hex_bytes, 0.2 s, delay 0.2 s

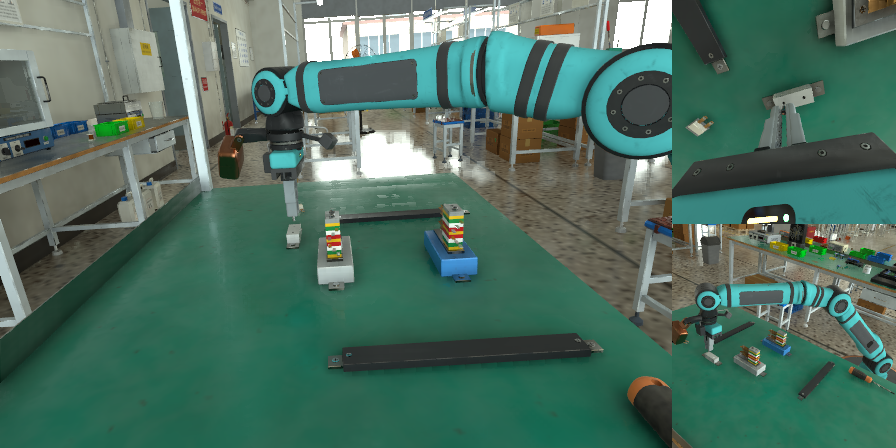R -102 255 832, 0 100 0, -6 0 -100, 8. Base. Camera 314, -2 33 94, 100 6 0

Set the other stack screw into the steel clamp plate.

9589566D3802800391FFF800800800
